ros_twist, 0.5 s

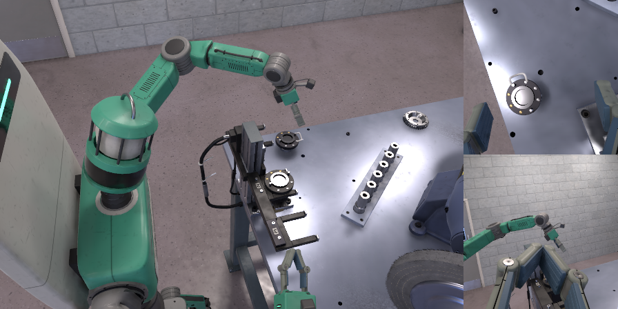R 415 -235 398, 23 93 29, 93 -13 -35, 0. L 646 365 244, 43 -4 -90, -10 -100 0, 101. Base. Camera 186 -619 1172, 15 66 -74, 98 -21 1

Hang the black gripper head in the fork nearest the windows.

right_twist: {linear: {x: -0.004, y: 0.021, z: -0.209}, angular: {x: 0.60, y: 0.37, z: -0.10}}
right_gripper: {position: 0.000}
left_twist: {linear: {x: -0.075, y: -0.207, z: 0.087}, angular: {x: 0.00, y: -0.05, z: 0.11}}
left_gripper: {position: 0.101}
cmd_vel: {linear: {x: 0.000, y: 0.000}, angular: {z: 0.000}}
